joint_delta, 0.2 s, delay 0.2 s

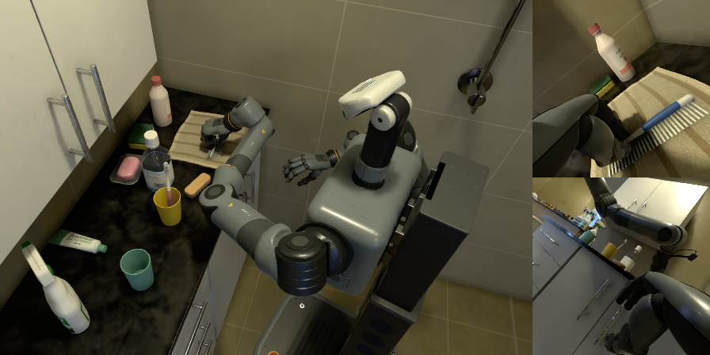R joints -41 13 24 122 107 -70 -86, 322 -285 761, 47 48 -74, 52 53 67, 49, tips 17 14 123, 26 79 125, 6 80 125, -16 80 121. L joints 73 -2 -74 67 28 -92 100, 588 -190 878, 8 0 -100, -95 -29 -7, 1, tips 17 -36 123, 24 -54 125, 6 -53 124, -13 -42 56. Torso joints 602. Base. Camera -31 628 1893, 30 -58 -76, -86 -50 5

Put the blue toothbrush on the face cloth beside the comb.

R500500500500500500500501t500500500i500500500r500500500 L501500502501500499499499t500499500i500500500m500500500r500500500 B500500500
